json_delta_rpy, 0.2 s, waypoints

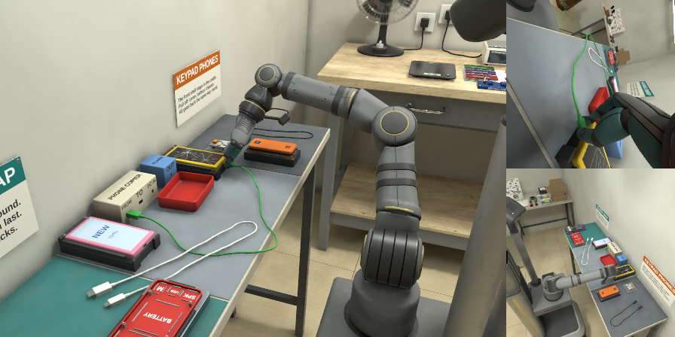R 459 -151 888, 45 4 -89, -8 100 0, 2, tips 15 28 104, 13 49 106, 6 38 52. Base. Camera 68 742 1377, 31 -83 -46, -94 -35 0

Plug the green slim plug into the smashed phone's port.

{"arm": {"position": {"x": 1.7, "y": -0.2, "z": -0.1}, "rotation": {"roll": 0.0, "pitch": 0.0, "yaw": 1.5}, "grip": 0.00, "thumb": {"thumb_x": -1.0, "thumb_y": 19.0, "thumb_z": -7.0}, "index": {"index_x": 4.0, "index_y": -20.0, "index_z": -9.0}, "middle": {"middle_x": 0.0, "middle_y": 0.0, "middle_z": -0.1}}}
